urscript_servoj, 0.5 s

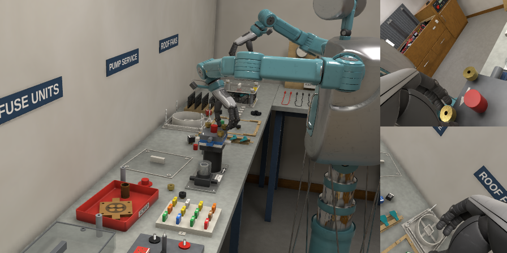R joints 81 73 -50 114 81 -81 24, 473 -339 345, 0 0 -100, 97 26 0, 36, tips 14 21 124, 24 72 125, 6 73 125. L joints 99 11 -106 67 117 -108 -148, 454 120 177, 2 0 -100, 92 -40 2, 29, tips 15 -25 124, 24 -68 125, 6 -70 125. Torso joints 330. Base. Camera 190 1695 699, 23 -92 -32, -97 -26 4
servoj([1.4094, 1.2807, -0.8658, 1.9970, 1.4162, -1.4155, 0.4124]) # right
rq_move(159) # right
set_thumb([0.014, 0.021, 0.124]) # right
set_index([0.024, 0.072, 0.125]) # right
set_middle([0.006, 0.073, 0.125]) # right
servoj([1.7230, 0.1904, -1.8562, 1.1700, 2.0450, -1.8769, -2.5848]) # left
rq_move(177) # left
set_thumb([0.015, -0.025, 0.124]) # left
set_index([0.024, -0.068, 0.125]) # left
set_middle([0.006, -0.070, 0.125]) # left
set_torso([0.330])
set_base([0.000, 0.000, 0.0000])

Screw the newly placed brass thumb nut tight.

servoj([1.4039, 1.2833, -0.8680, 1.9983, 1.4143, -1.4091, 0.4120]) # right
set_thumb([0.015, 0.021, 0.124]) # right
set_index([0.024, 0.073, 0.125]) # right
servoj([1.7098, 0.3709, -1.8270, 1.2273, 2.2578, -1.6169, -2.0325]) # left
rq_move(176) # left
set_thumb([0.015, -0.024, 0.124]) # left
set_index([0.024, -0.069, 0.125]) # left
set_middle([0.007, -0.069, 0.125]) # left
set_torso([0.332])
set_base([0.000, 0.000, 0.0004])
